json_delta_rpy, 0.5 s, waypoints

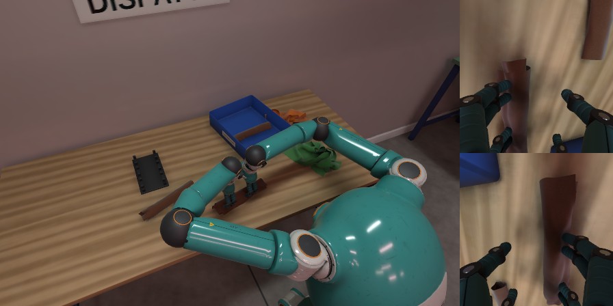R 481 119 45, 27 -1 -96, -96 -1 -27, 81, tips 0 -49 145, 12 49 146, -12 49 147. L 482 222 47, 26 0 -97, 97 1 26, 81, tips 0 49 145, 12 -48 146, -12 -49 146. Base. Camera -77 572 977, 57 -40 -72, -56 -83 1

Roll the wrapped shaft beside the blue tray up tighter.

{"right": {"position": {"x": 11.9, "y": 0.5, "z": 4.8}, "rotation": {"roll": 0.1, "pitch": -0.4, "yaw": 0.1}, "thumb": {"thumb_x": 0.0, "thumb_y": -0.2, "thumb_z": 0.4}, "index": {"index_x": 0.0, "index_y": -1.0, "index_z": 1.0}, "middle": {"middle_x": 0.0, "middle_y": -0.7, "middle_z": 0.1}}, "left": {"position": {"x": 12.0, "y": 0.4, "z": 4.7}, "rotation": {"roll": 0.1, "pitch": -0.7, "yaw": 0.0}, "grip": 0.63, "thumb": {"thumb_x": 0.0, "thumb_y": 0.8, "thumb_z": -0.3}, "index": {"index_x": 0.0, "index_y": 0.4, "index_z": -0.2}, "middle": {"middle_x": 0.0, "middle_y": 0.9, "middle_z": 0.1}}, "base": {"forward": 0.0, "left": -0.1, "turn_left": 0.0}}
